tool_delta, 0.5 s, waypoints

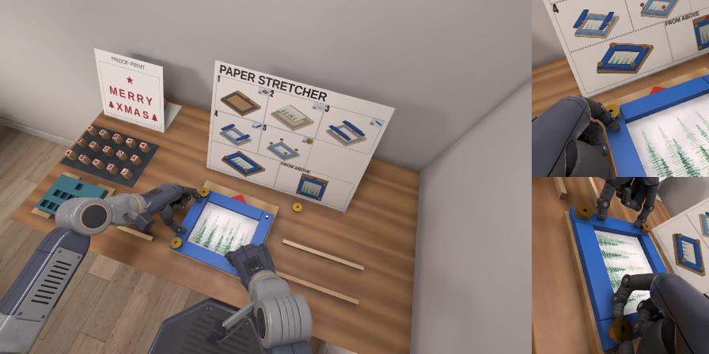R -23 637 85, -1 100 0, -44 0 90, 5, tips 6 32 108, 28 60 108, 6 44 69, -10 42 62, -21 41 56. L -169 623 219, 40 90 -15, -36 0 -93, 47, tips 17 -4 124, 15 -89 124, 7 -43 74, -10 -40 66, -21 -39 59. Base. Camera 1470, 3 88 47, 100 -4 0

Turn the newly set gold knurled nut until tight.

R500500500500500500495t512502497i491497497m500500499r500500500l500500500 L497504508500500501505t494505500i500500500m500500500r500500500l500501500 B500500500
